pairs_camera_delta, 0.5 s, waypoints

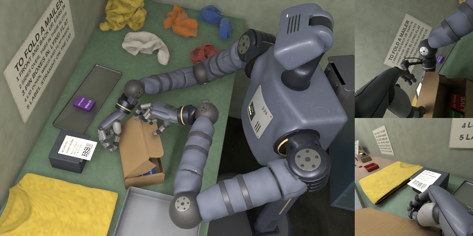R -230 107 1385, 11 98 16, -97 15 -20, 0, tips 15 42 124, 24 50 125, 6 50 125, -10 42 60, -22 40 55. L -100 22 1300, -63 58 52, 70 71 5, 60, tips 15 -10 124, 23 -84 125, 6 -85 125, -9 -40 66, -21 -39 60. Base. Camera 1246, 7 -59 -80

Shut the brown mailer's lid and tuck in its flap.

R: position x=+0 y=+0 z=+0 rotation rx=-0.2 ry=-0.1 rz=+0.1 thumb thumb_x=+0 thumb_y=+2 thumb_z=-2 index index_x=+0 index_y=-1 index_z=+0 middle middle_x=-1 middle_y=-1 middle_z=+0 ring ring_x=+0 ring_y=+0 ring_z=+0 little little_x=+0 little_y=+0 little_z=+0 | L: position x=+2 y=+12 z=+19 rotation rx=-0.9 ry=-3.4 rz=+4.0 grip=-1 thumb thumb_x=+1 thumb_y=+0 thumb_z=+0 index index_x=+0 index_y=+0 index_z=+0 middle middle_x=+0 middle_y=+0 middle_z=+0 ring ring_x=+0 ring_y=+0 ring_z=+1 little little_x=+0 little_y=+0 little_z=+0 | base forward=+0 left=+0 turn_left=+0.0
